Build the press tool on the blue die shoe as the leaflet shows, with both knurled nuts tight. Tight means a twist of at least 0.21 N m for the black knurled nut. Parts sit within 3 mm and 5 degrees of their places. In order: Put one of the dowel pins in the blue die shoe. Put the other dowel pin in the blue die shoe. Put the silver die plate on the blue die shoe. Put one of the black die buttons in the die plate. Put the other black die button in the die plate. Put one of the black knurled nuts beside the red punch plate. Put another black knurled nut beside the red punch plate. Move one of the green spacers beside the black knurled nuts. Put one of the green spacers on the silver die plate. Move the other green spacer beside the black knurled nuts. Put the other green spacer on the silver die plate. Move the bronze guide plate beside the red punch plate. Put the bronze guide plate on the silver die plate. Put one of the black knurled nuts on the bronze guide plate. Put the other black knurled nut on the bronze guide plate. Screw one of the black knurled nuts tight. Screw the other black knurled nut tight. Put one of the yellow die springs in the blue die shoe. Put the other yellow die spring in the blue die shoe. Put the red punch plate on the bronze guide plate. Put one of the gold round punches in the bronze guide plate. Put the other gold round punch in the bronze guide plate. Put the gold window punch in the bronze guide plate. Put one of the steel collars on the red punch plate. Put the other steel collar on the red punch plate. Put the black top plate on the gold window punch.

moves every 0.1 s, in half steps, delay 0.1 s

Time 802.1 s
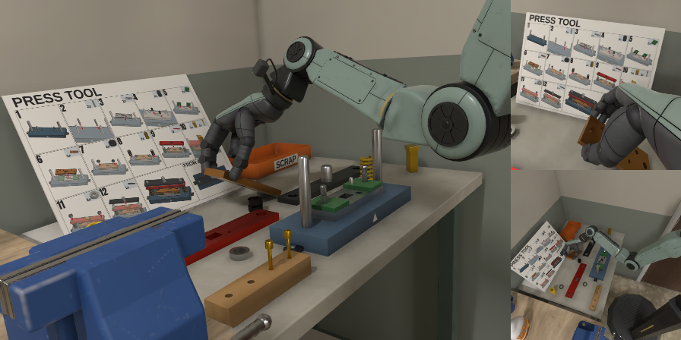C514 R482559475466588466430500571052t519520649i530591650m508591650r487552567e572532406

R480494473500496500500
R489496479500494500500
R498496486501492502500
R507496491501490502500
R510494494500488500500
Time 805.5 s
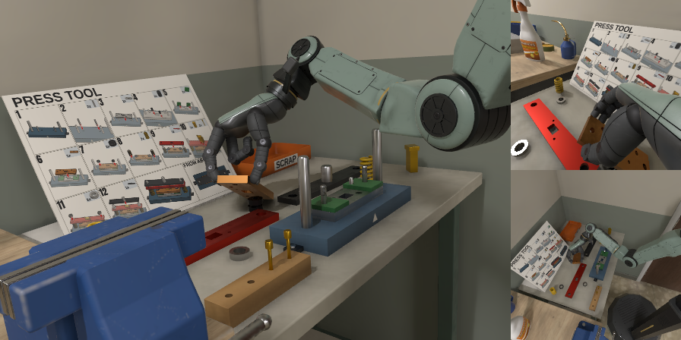C514 R490559462486588454404499528052t519520649i530591650m508591650r487552567e572530411

R514496497500488500500
R514496498500488500500
R512496497500488500500
R512496497500488500500
R513496499500488500500
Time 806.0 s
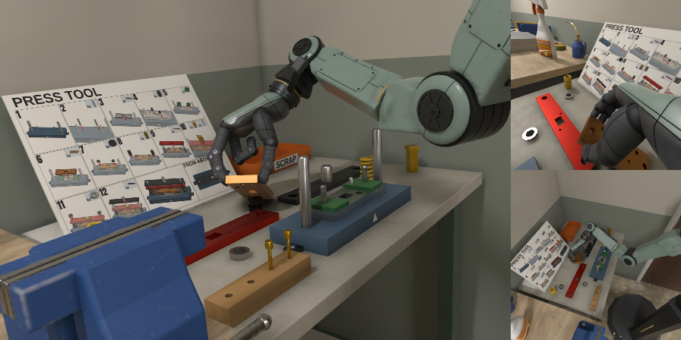C514 R494559461491588453402499518052t519520649i530591650m508591650r487552567e571529413

R513496499500488500500
R512496497500488500500
R507500497504492498500
R505502496506496500500
R502504495506498500500
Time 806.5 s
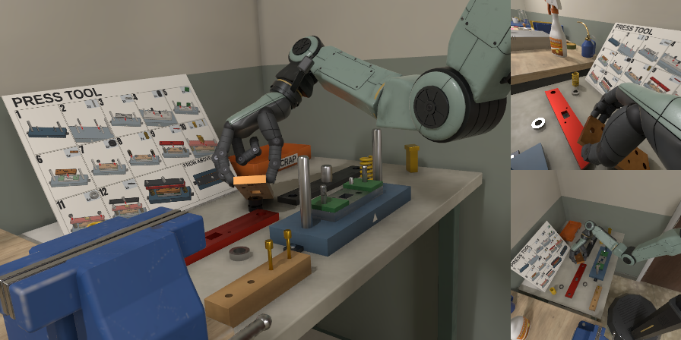C514 R497560460496589455400500508052t519520649i530591650m508591650r487552567e571528415

R500504494506500500500
R500504494508500499500
R500504494508500499500
R500502494508500499500
R500502496507500501500
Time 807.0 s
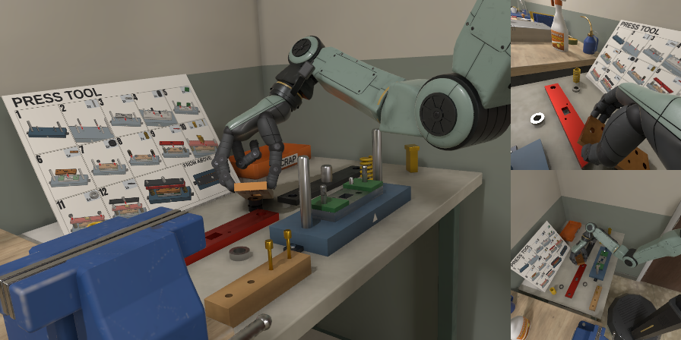C514 R496562459497592460400500508052t519520649i530591650m508591650r487552567e572530412

R500502496507500501500
R500500496508500499500
R500500496508498499500
R500502496506498500500
R500504496506500500500
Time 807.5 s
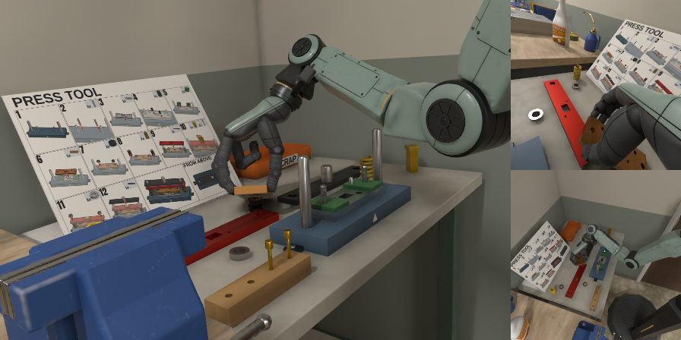C514 R496563458497594467400500508052t518520649i530591650m508591650r487552567e572531408

R500504496508500499500
R500502496508500499500
R500502496508500499500
R500504496508500499500
R500504496508500499500
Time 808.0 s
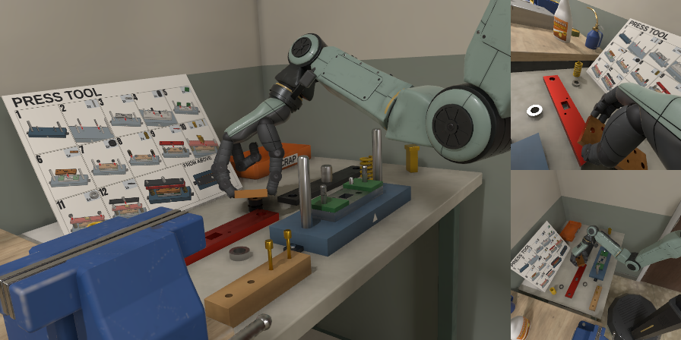C514 R496564457498597474400500508052t518520649i530591650m508591650r487552567e573533405

R500506496508500499500
R500504496506500500500
R500504496506500500500
R500504496508500499500
R500504496508500499500
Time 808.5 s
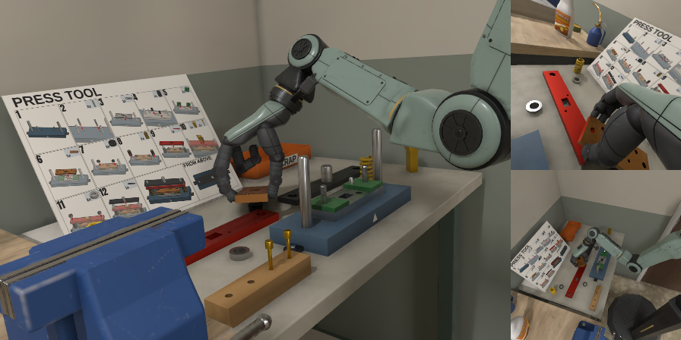C514 R496566457498598481400500508052t518520649i530591650m508591650r487552567e574534402

R498502496509500501500t504532492
R500502496509500501500
R500504496506500500500
R498504496506500500500
R498504496508500499500
